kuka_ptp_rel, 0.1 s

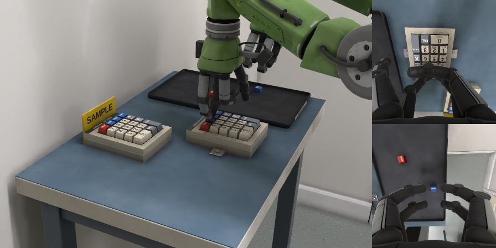R joints 3 -24 44 87 138 122 -135, 442 -215 61, 15 0 -99, -1 -100 0, 24, tips 18 -20 131, 18 20 131, -18 20 130, -18 -20 131. L joints -23 -5 28 85 126 140 59, 431 46 56, -2 0 -100, 1 100 0, 44, tips 18 -30 105, 18 -90 138, -18 -7 147, -18 7 147. Torso joints 819. Base. Camera 126 842 452, 38 -81 -44, -90 -44 2

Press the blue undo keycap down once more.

R: PTP_REL {A1 0.02, A2 -0.12, A3 0.00, A4 0.12, A5 0.04, A6 -0.05, A7 0.01}
R: GRIP(23.6)
L: PTP_REL {A1 -1.16, A2 0.63, A3 -0.37, A4 -0.24, A5 0.03, A6 -0.02, A7 1.18}
SET_base({forward 0.3, left 0.0, turn_left -0.02})
